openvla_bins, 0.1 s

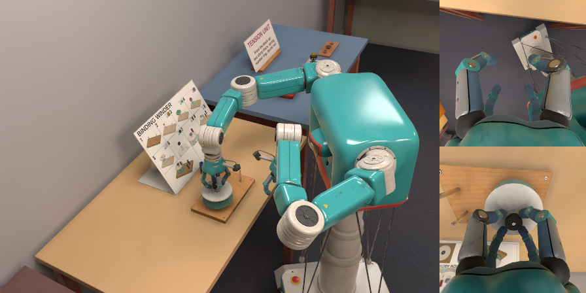R -13 134 1624, 7 78 62, -95 25 -20, 32, tips 0 -22 123, 23 0 124, 0 23 123, -24 0 123. L 192 132 1426, -1 76 65, -36 -61 71, 69, tips 0 41 123, 41 0 123, 0 -41 123, -41 0 123. Base. Camera 1216, -7 -78 -62

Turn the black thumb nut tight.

128 128 128 128 131 131 45 128 129 128 127 128 129 128 128 128 128 128 128 128 128 128 128 128 128 142 128 128 128 128 128 128 128 128 128 128 128 128 128 128 128
